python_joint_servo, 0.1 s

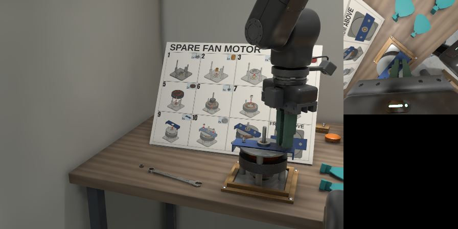R joints -53 31 118 0 31 98, 305 214 103, 0 0 -100, -71 -70 0, 9. Torso joints 527. Base. Camera -423 157 383, 88 37 -30, 38 -92 -2
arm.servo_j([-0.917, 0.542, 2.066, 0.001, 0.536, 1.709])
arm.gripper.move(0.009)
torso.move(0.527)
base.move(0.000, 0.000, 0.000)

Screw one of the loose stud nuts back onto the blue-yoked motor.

arm.servo_j([-0.917, 0.543, 2.066, 0.004, 0.536, 2.185])
arm.gripper.move(0.000)
